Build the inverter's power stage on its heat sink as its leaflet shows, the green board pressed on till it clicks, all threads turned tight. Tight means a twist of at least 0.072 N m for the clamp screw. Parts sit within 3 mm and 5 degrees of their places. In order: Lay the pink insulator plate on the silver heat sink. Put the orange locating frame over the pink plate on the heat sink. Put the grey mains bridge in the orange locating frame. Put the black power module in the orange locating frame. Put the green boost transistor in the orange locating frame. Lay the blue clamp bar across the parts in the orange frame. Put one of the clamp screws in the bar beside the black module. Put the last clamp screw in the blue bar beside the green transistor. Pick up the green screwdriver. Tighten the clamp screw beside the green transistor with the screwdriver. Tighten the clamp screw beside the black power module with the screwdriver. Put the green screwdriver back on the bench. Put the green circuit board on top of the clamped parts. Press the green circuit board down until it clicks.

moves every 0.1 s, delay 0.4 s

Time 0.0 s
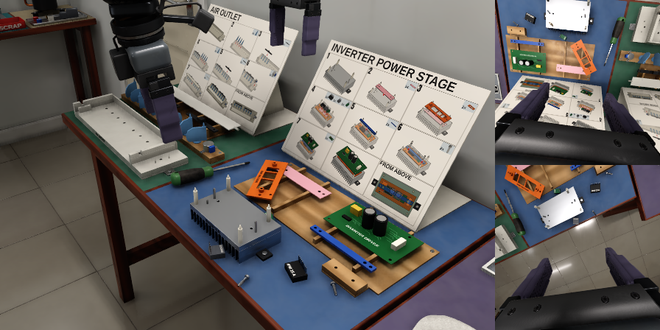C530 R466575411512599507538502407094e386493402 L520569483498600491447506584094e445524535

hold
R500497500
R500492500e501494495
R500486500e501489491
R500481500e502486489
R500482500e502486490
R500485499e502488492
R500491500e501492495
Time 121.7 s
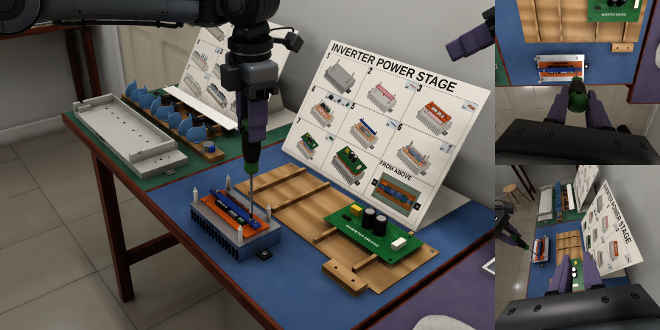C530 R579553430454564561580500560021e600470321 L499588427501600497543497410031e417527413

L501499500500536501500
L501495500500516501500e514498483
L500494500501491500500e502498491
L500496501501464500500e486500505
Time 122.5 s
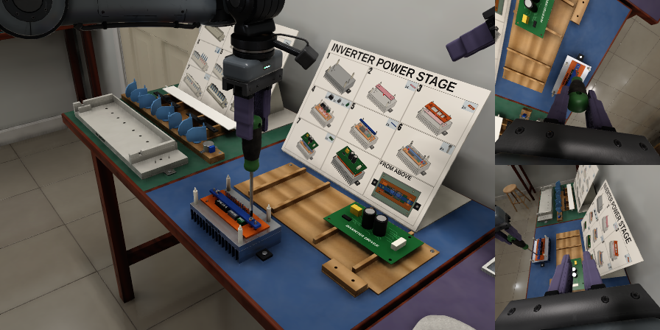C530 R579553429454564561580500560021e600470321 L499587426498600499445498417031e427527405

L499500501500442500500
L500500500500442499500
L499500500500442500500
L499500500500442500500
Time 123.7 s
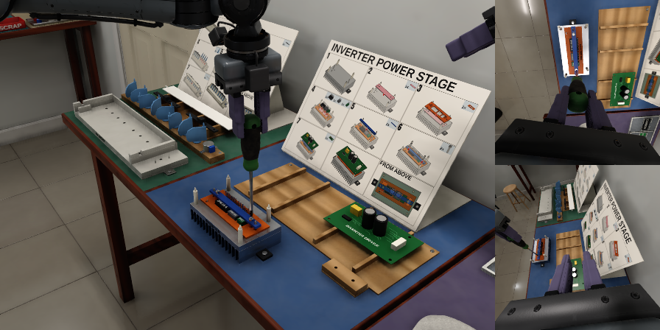C530 R579553430454564561580500560021e600470321 L499587427502600501588497547031e407526422

L500500499500442500500
L500500499500442500500
L501500499500442500500
L501500500500442500500
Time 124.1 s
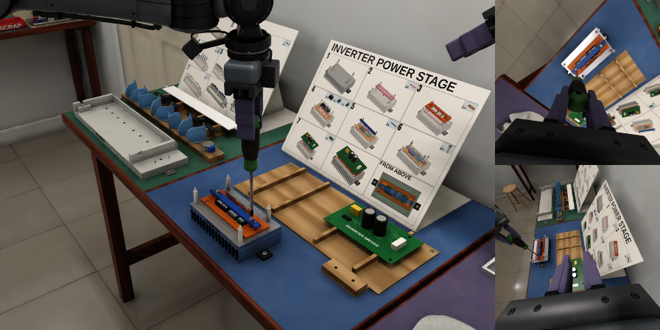C530 R579553430454564561580500560021e600470321 L498587427501600502520497598031e407526428

L501500500500453500500
L500502500500477500500
L500503500500494500500
hold
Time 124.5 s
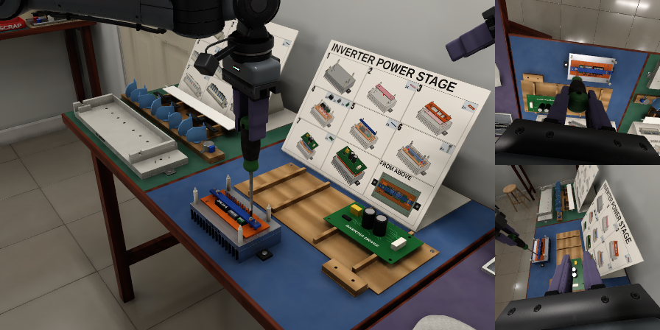C530 R579553430454564561580500560021e600470321 L499587426499600503437497577031e411526432

L500501500
hold
hold
L500499500
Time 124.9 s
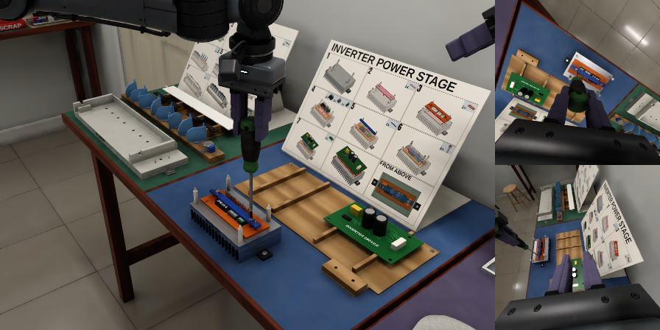C530 R579553430454564561580500560021e600470321 L499588426498600502415497553031e413527433

L501497500
L501497500
hold
L500499500
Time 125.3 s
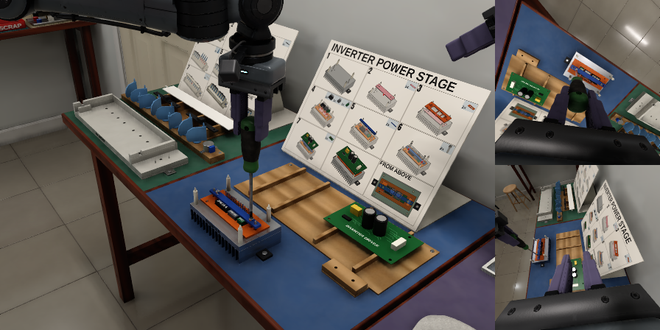C530 R579553430454564561580500560021e600470321 L499588426498600502416497554031e413527433

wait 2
L499501500
L499502500499500499500
L499503500
L500503499
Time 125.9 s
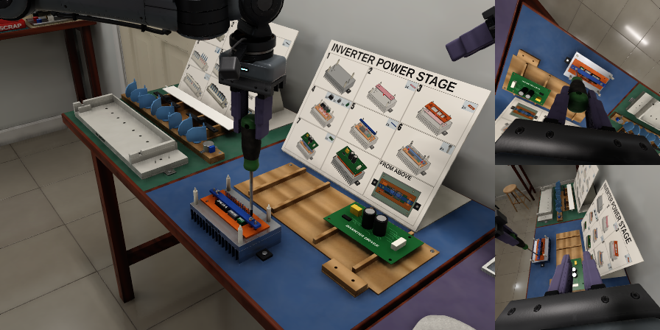C530 R579553430454564561580500560021e600470321 L499587426498600502416497554031e413527434

hold
hold
hold
L500501500500524500500
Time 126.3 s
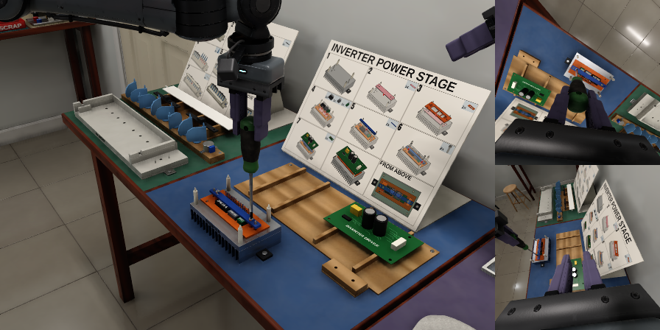C530 R579553429454564561580500560021e600470321 L498588426499600501416498554031e412527431

L499502501500549500500
L499502500500557500500
L499501500501557500500
L499501501500558500500
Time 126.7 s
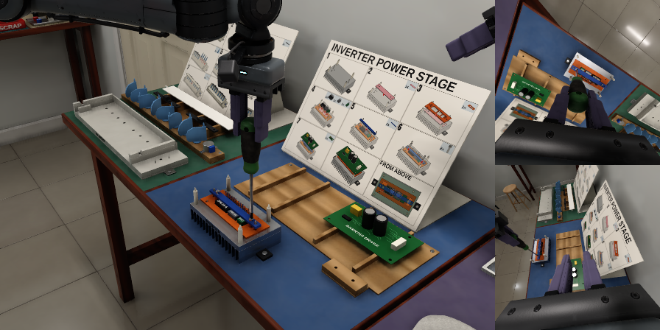C530 R579553430454564561580500560021e600470321 L499588426499600501418498558031e412527431

L499501501500558500500
L500501500501558500500
L500501501501558500500
L500501501501558500500
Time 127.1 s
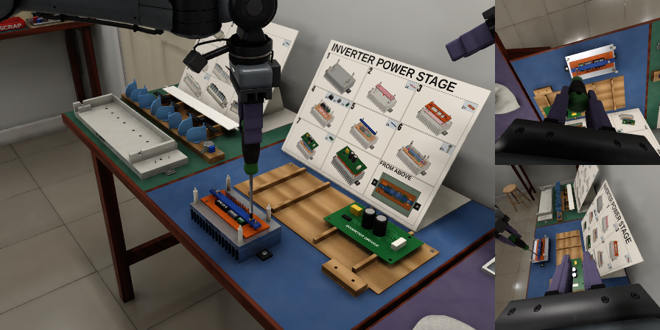C530 R579553430454564561580500560021e600470321 L498588426500600502492498600031e409526428

L500501501500558500500
L501501501500557500500
L501501500501558500500
L500501500501558500500
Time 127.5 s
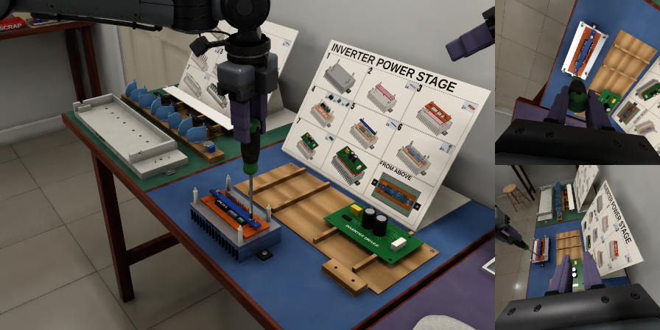C530 R579553430454564561580500560021e600470321 L498588427502600501564498577031e407526424

L500501501500558500500
L500501500500558500500e510502493
L501501500501558500500
L501502500501558500500
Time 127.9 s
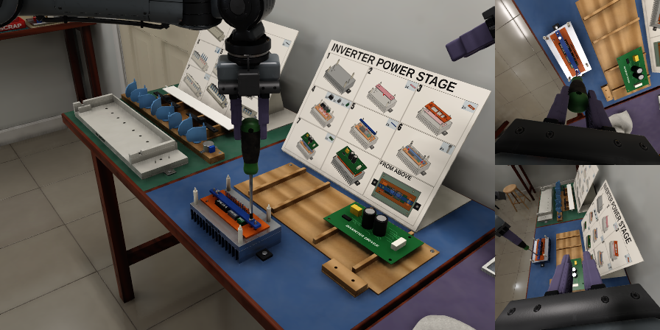C530 R579553430454564561580500560021e600470321 L499588427502600500599498488031e410526420

L501502500500558500500
L500502500500558501500
L500502499501558500500e511502497
L500502500500558500500e505501500
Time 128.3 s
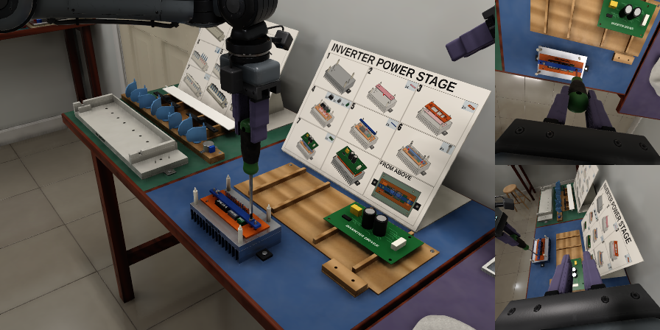C530 R579553430454564561580500560021e600470321 L499588427501600498553498415031e414527416

L500501500500554500500
L500497500500534500500
L500494499501507500500e509499484
L500495501500477500500e497499494
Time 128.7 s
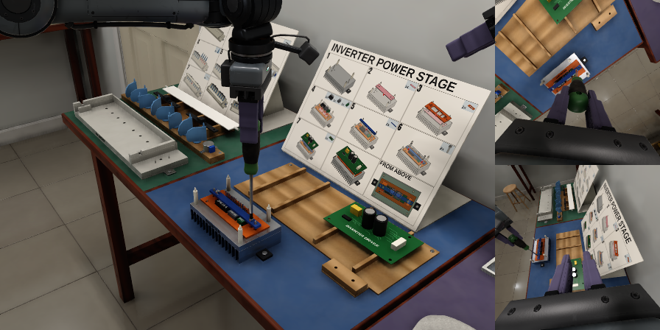C530 R579554430454564561580500560021e600470321 L499588426499600498468498405031e422528411

L501498501500453500500e486499507
L500499501500443500500
L500499501500442500500
L500499500500442500500
